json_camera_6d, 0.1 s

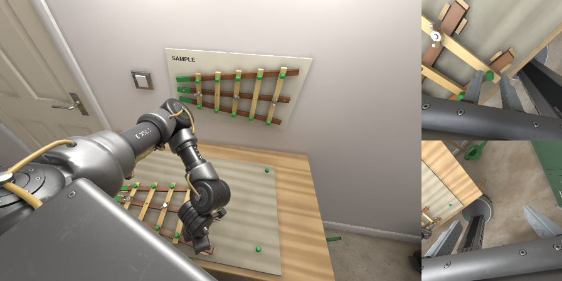R 519 119 221, 0 69 73, 84 39 -37, 110. L -39 343 647, 0 69 73, 30 69 -66, 31. Base. Head 33 47. Camera 781, 0 -69 -73
{"right": {"position": [0.519, 0.119, 0.221], "rotation": [0.541, -0.610, 0.578, 0.841, 0.393, -0.372], "gripper": 0.110}, "left": {"position": [-0.039, 0.343, 0.647], "rotation": [0.954, -0.222, 0.203, 0.301, 0.693, -0.655], "gripper": 0.031}, "base": [0.000, 0.000, 0.000], "head": [0.571, 0.813]}

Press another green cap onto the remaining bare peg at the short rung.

{"right": {"position": [0.520, 0.120, 0.221], "rotation": [0.541, -0.610, 0.578, 0.841, 0.394, -0.372], "gripper": 0.110}, "left": {"position": [0.007, 0.338, 0.637], "rotation": [0.954, -0.220, 0.205, 0.301, 0.695, -0.653], "gripper": 0.031}, "base": [0.000, 0.000, 0.000], "head": [0.571, 0.813]}
